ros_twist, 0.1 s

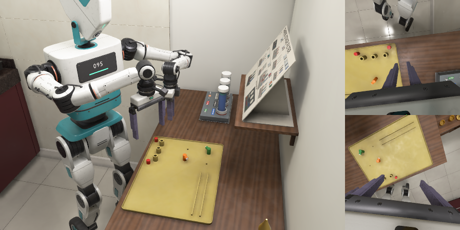R 508 -15 252, 0 0 -100, 0 -100 0, 128. L 358 249 131, 0 1 -100, -55 83 1, 30. Base. Camera 1353 -687 985, -62 58 -53, 69 72 -1

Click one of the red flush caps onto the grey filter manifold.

right_twist: {linear: {x: 0.000, y: 0.000, z: 0.000}, angular: {x: 0.00, y: 0.00, z: 0.00}}
right_gripper: {position: 0.128}
left_twist: {linear: {x: -0.031, y: -0.187, z: -0.128}, angular: {x: -0.04, y: 0.02, z: -0.24}}
left_gripper: {position: 0.030}
cmd_vel: {linear: {x: 0.000, y: 0.000}, angular: {z: 0.00}}
